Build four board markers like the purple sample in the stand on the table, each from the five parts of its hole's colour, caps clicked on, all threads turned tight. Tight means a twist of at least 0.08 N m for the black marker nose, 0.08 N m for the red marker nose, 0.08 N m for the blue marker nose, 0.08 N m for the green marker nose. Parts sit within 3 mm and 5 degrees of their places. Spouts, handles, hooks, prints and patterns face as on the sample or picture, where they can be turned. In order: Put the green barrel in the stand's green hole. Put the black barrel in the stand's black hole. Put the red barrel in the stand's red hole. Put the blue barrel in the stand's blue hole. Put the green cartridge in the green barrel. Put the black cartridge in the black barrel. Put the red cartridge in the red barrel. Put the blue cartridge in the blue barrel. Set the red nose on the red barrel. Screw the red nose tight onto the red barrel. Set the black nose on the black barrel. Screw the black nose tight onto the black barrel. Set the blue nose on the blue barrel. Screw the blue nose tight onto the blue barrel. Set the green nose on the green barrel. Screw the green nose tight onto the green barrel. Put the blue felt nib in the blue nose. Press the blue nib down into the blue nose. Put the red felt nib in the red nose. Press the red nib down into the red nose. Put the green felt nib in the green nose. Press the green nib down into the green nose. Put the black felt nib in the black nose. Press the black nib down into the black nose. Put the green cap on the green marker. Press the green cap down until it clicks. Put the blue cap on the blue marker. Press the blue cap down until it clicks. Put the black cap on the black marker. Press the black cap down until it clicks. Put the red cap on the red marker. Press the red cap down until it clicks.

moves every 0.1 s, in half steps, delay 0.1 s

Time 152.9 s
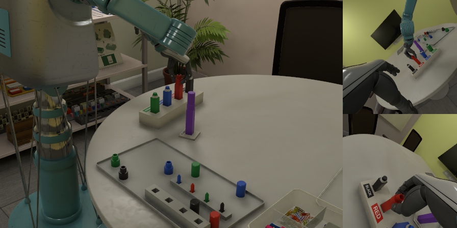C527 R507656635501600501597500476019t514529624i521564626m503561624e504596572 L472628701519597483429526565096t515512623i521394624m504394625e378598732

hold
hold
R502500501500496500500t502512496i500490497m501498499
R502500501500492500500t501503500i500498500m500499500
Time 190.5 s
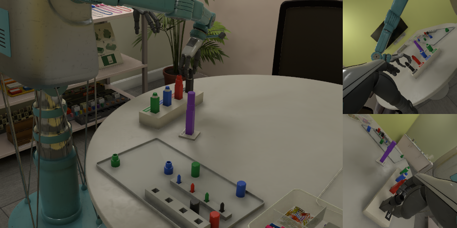C527 R519655650499600500448500415035t515522624i521572625m504572625e506580614 L472628701519597483429526565096t515512623i521394624m504394625e378598732

hold
hold
hold
R500500500500504500500t500503500i500497500m501497500
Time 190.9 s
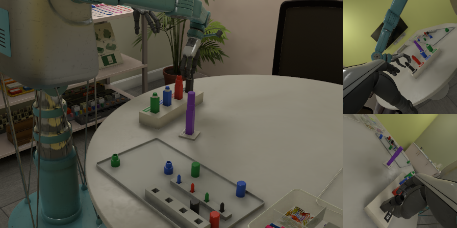C527 R519655650500600500453500412035t515522624i521572625m504572625e506579614 L472628701519597483429526565096t515512623i521394624m504394625e378598732

R500500500500510500500t500505500i500495500m501495500
R500500500500522500500i500495500m500495500
R500500500500536500500t500504500i500495500m500495500
R500500500500558500500t500504500i500495500m500495500
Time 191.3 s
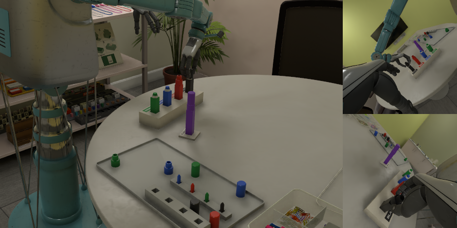C527 R519655650500600500440500420025t515527624i521567625m504566625e506580613 L472628701519597483429526565096t515512623i521394624m504394625e378598732

R498502499500580500500t500501500i500495500m500495500
R498502499500596500500t501502499i500498499m500499499
R498502499500604500500t501508498i500496499m500499499e518504436
R500502500500610500500t502515496i499493497m500498498
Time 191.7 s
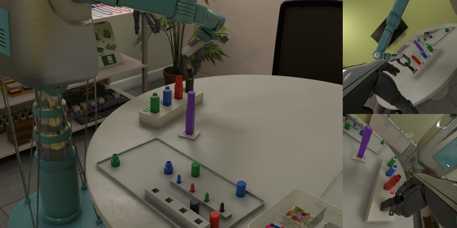C527 R518655650500600500403500474022t515527624i521564625m504564625e508582604 L472628701519597483429526565096t515512623i521394624m504394625e378598732

R500500500500610500500m500496498
R498500499502610501500t502514496i499491497m500495498e514494389
R498500499502610501500t502513497
R498500499502612501500
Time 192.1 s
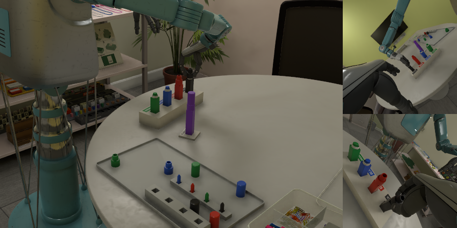C527 R518655650500600499415501553020t515529624i521564625m504564625e511582582 L472628701519597483429526565096t515512623i521394624m504394625e378598732

R500500500500608500500e495478405
R499500502500592500500
R499500502503576499500e496470453
R500500500503570499500
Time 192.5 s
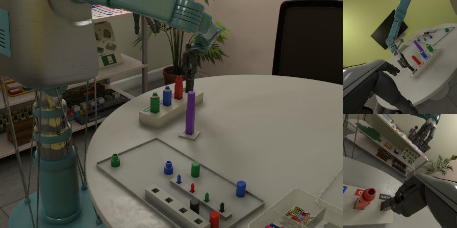C527 R519655650500600499469501595020t515529624i521564625m504564625e510576567 L472628701519597483429526565096t515512623i521394624m504394625e378598732

R498500499500564500500
R497500501501560503500e495496481
R498500503502558501500
R499500502500558500500
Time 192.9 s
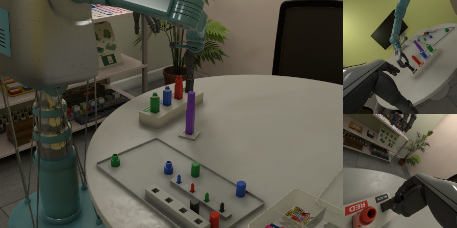C527 R518655650500600499513501599020t515529624i521564625m504564625e509575562 L472628701519597483429526565096t515512623i521394624m504394625e378598732

R500500500500564500500
R502500501500574500500
R503500502501582498500
R503500502501594498500
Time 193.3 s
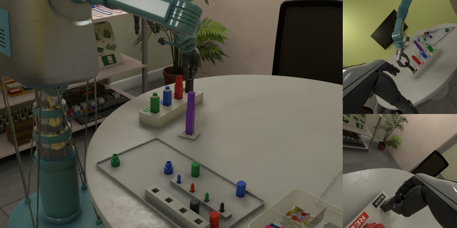C527 R518655650499600499560501580020t515529624i521564625m504564625e507580562 L472628701519597483429526565096t515512623i521394624m504394625e378598732

R503500502501604498500
R503500502501610498500e501546578
R502500501498608499500
R502498501498594499500
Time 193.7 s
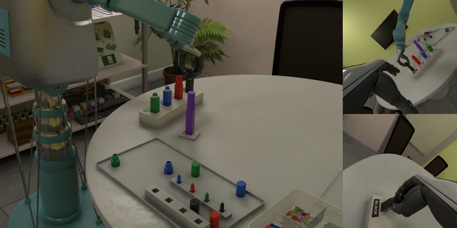C527 R518655650500600500600500506020t515529624i521564625m504564625e507590576 L472628701519597483429526565096t515512623i521394624m504394625e378598732

R500500500498572499500
R500500500498542499500
hold
hold
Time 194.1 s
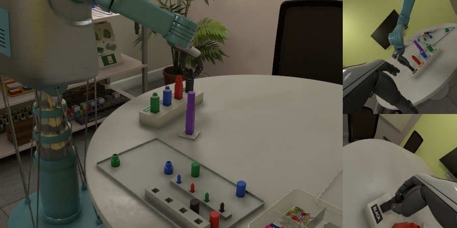C527 R519655650500600500598500480020t515529624i521564625m504564625e506594584 L472628701519597483429526565096t515512623i521394624m504394625e378598732

R500500500500496500500t501510497i500493498m500497499
R500500500500490500500t500503500i500498500m500499500
R500500500500484500500t500499500i500501500m500501500
R500500500500476500500t500499500i500501500m500501500
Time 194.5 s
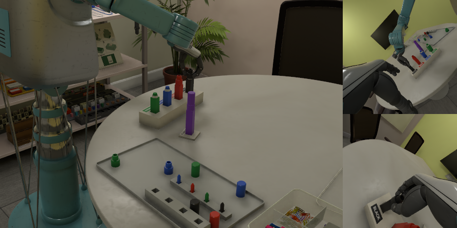C527 R518655650500600500599500486022t514528624i521565625m504565625e506594583 L472628701519597483429526565096t515512623i521394624m504394625e378598732

R500500500500456500500t500499500i500502500m500502500e507476465
R500500500500434500500t500498500i500502500m500503500
R500500500500410500500t500495500i500505500m500506500
R498500499502394501500t500495500
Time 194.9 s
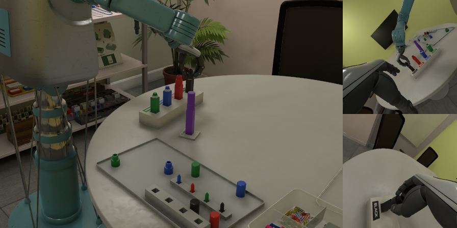C527 R519655651500600499595500532029t515525624i521568625m504568625e507588573 L472628701519597483429526565096t515512623i521394624m504394625e378598732

R498500499501388503500
R497500498499390502500i500502500e502448450
R498500499502408501500
R503498499502428501500
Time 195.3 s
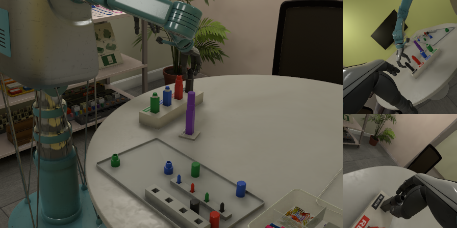C527 R518655650500600499546501589035t515522624i521572625m504572625e508578562 L472628701519597483429526565096t515512623i521394624m504394625e378598732

R503498499502438501500e507470504
R500500500502440501500
R502500501500444500500
R502500501500446500500
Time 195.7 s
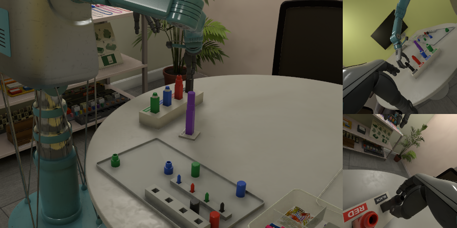C527 R518655650500600499504501600035t515521624i521572625m504572625e509573564 L472628701519597483429526565096t515512623i521394624m504394625e378598732

R500500500500446500500e506498520
R498500499500442500500
R498498499500428500500
R498500499501412503500
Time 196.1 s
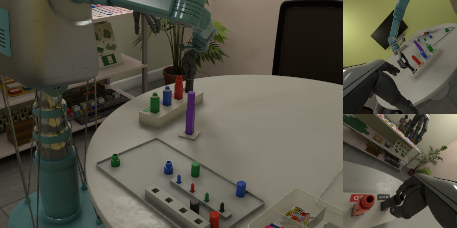C527 R518655650500600499453501588036t515521624i521572625m504572625e510575569 L472628701519597483429526565096t515512623i521394624m504394625e378598732

R500500500502400501500
R499500502500392500500e504518594
R500500500500388500500
R502500501500386500500
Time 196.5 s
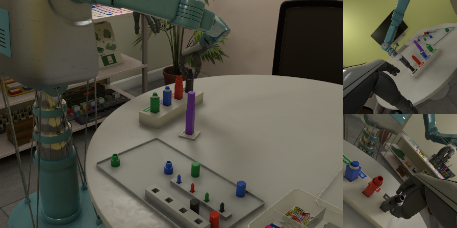C527 R518655650499600501408499539036t515521624i521572625m504572625e511580587 L472628701519597483429526565096t515512623i521394624m504394625e378598732

R501500498498386499500e485504613
R503500499499388497500
R503500499499388497500
R503500499499386497500e480490567
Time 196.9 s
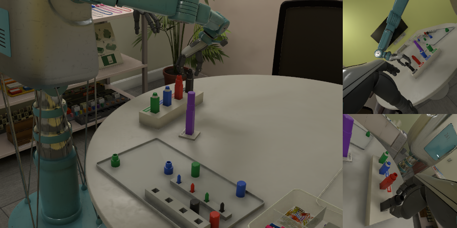C527 R518655650499600501409499459036t515521624i521572625m504572625e507581608 L472628701519597483429526565096t515512623i521394624m504394625e378598732

R503500499498400496500
R502500501499422497500
R502500501498452499500
hold
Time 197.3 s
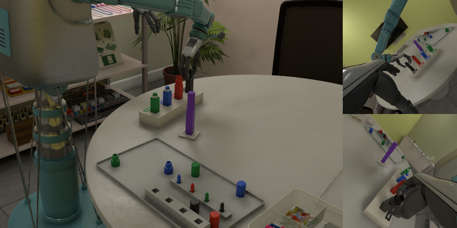C527 R519655650499600500447500415036t515521624i521572625m504572625e505579615 L472628701519597483429526565096t515512623i521394624m504394625e378598732

hold
R501502498501504498500t501502500i500499500m501499500
R500502500501510498500t501506500i500495500m501495500
R500500500500522500500
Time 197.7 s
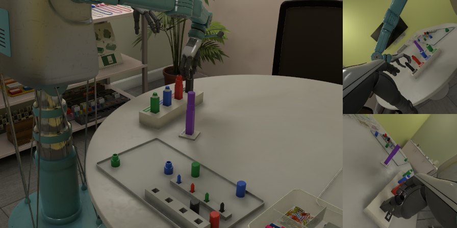C527 R519655650500600500444500417029t515525624i521569625m504569625e505579614 L472628701519597483429526565096t515512623i521394624m504394625e378598732

R500500500500536500500t500505500i500495500m500495500
R501500498500558500500t500504500i500495500m500495500e507502485
R499500497500580500500t500504500i500495500m500495500
R500500500500596500500t500501500i500499500m499500500
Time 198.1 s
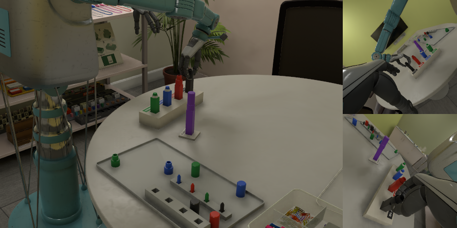C527 R519655650500600500416500445023t515527625i521565626m504565626e507580611 L472628701519597483429526565096t515512623i521394624m504394625e378598732

R498502499500604500500t501506498i500497499m500499499
R498502499500608500500t501512497i499494498m500497499e521498412
R498500499502608501500t502515496i499492497m500496498
R500500500502608501500i499492497m500496498
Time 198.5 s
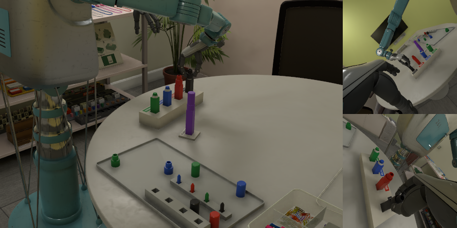C527 R518655650500600500404500530020t515529624i521565625m504565625e511580593 L472628701519597483429526565096t515512623i521394624m504394625e378598732

R500500500500608500500i500490497m500495498e504488390
R499500502500610500500
R497500501501606498500t501514496e496472411
R497500501503588499500
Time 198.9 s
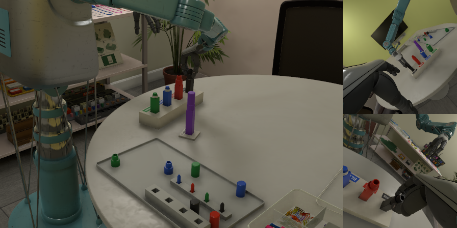C527 R518655650501600499453501588020t515529624i522564625m504564625e511577572 L472628701519597483429526565096t515512623i521394624m504394625e378598732

R497500501502570501500
R499500502502560501500e498472476
R500500500500558500500
R500500500500554500500
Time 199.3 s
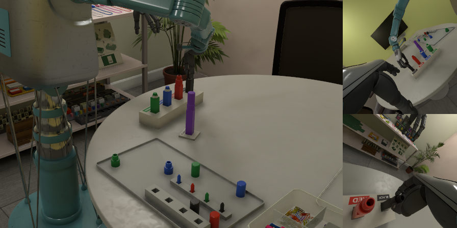C527 R518655650500600499491501600020t515529624i522564625m504564625e510571566 L472628701519597483429526565096t515512623i521394624m504394625e378598732

R497500501502550501500e494506482
R499500502502550501500e490526478
R502500501500552500500
R502500501500562500500
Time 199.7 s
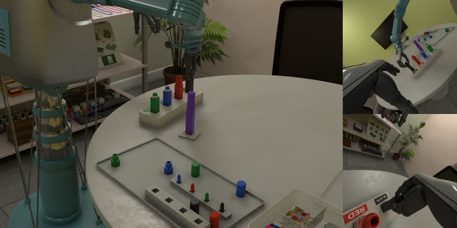C527 R518656650499600499527501596020t515529624i522564625m504564625e509574563 L472628701519597483429526565096t515512623i521394624m504394625e378598732

R503500502500574500500
R503500502501584498500
R502500504501596498500
R502500504501606498500
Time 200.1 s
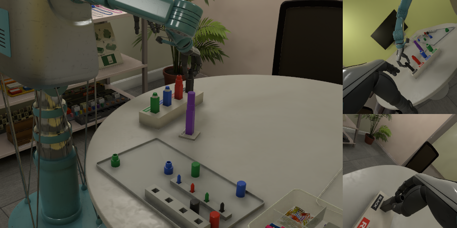C527 R518656650499600500577501564020t515529624i522564625m504564625e508582566 L472628701519597483429526565096t515512623i521394624m504394625e378598732

R503500502500610500500
R502500501500604500500e498538583
R500500500498588499500
R500500500498564499500
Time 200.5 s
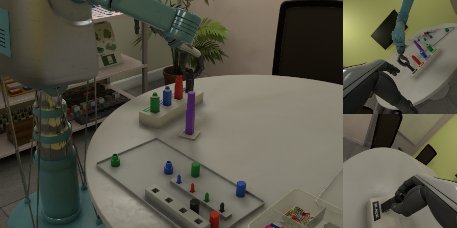C527 R519655651500600501600500495020t514529624i522564625m504564625e508590581 L472628701519597483429526565096t515512623i521394624m504394625e378598732

R500500500498534499500
Rt503514496
R500500500
hold
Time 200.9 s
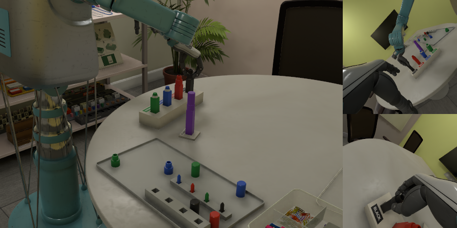C527 R519655650500600500598500480020t515529624i522564625m504564625e507592585 L472628701519597483429526565096t515512623i521394624m504394625e378598732

Rt502509498i499494499m501497499
R500500500500496500500t500502500i500499500m500499500
R500500500500490500500t499499500i500501500m500501500
R500500500500484500500t499499500m500502500
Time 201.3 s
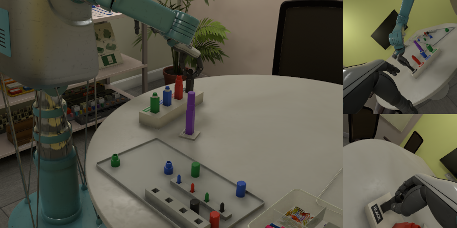C527 R519655650500600500599500485023t515528625i522566625m504565625e507592584 L472628701519597483429526565096t515512623i521394624m504394625e378598732

R500500500500472500500t500498500i500502500m500502500
R500500500500450500500t500498500i500502500m500503500
R498500499499430502500t500494500i500505500m500505500e507468443
R499500497500410500500t500495500m500505500
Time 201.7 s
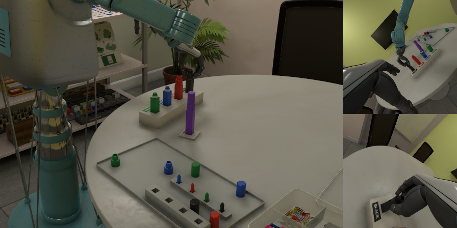C527 R518655651500600500598500518029t515525625i522569625m504569625e508588577 L472628701519597483429526565096t515512623i521394624m504394625e378598732

R499500497502396501500
R498500499501390503500
R498500499499396502500i499501500e500454453
R500500500502414501500
